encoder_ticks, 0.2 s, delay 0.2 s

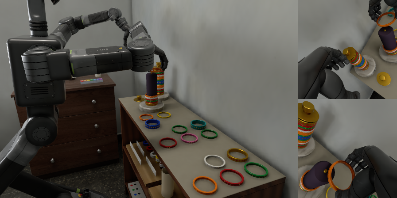R joints 95 6 -76 84 -124 90 -114, 537 75 243, 0 0 -100, 99 14 0, 64, tips 14 7 125, 22 87 125, 4 85 125, -13 80 122, -28 82 109. L joints 145 65 -124 97 113 -65 -4, 485 332 331, 0 0 -100, -86 51 0, 67, tips 15 -6 124, 21 -88 125, 4 -88 125, -13 -88 121, -27 -90 108. Torso joints 270. Base. Camera 119 -982 475, 32 89 -34, 94 -34 -1
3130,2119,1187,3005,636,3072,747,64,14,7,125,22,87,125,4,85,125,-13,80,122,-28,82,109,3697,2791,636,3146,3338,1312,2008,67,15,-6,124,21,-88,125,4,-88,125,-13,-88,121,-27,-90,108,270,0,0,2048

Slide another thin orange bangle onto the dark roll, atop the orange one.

3141,2057,1177,2965,631,3075,772,49,16,28,123,21,74,124,5,80,124,-13,80,122,-27,82,109,3697,2790,636,3147,3338,1312,2010,67,15,-6,124,22,-88,125,4,-88,125,-13,-88,121,-27,-90,108,270,0,0,2048
